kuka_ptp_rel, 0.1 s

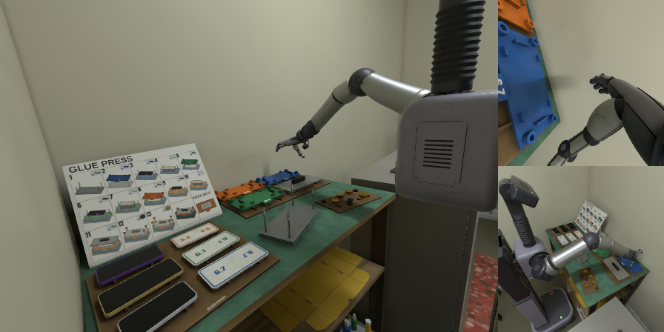R joints 125 9 -9 72 -84 12 52, 699 -269 128, 34 -26 -90, 90 36 23, 81, tips 12 -31 89, 18 110 90, 3 111 91, -11 111 88. Torso joints 696. Base. Camera -47 599 366, 76 -61 -24, -64 -76 -10

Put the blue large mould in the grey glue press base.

PTP_REL {A1 -1.99, A2 3.03, A3 9.34, A4 -3.09, A5 4.56, A6 -7.74, A7 -7.95}
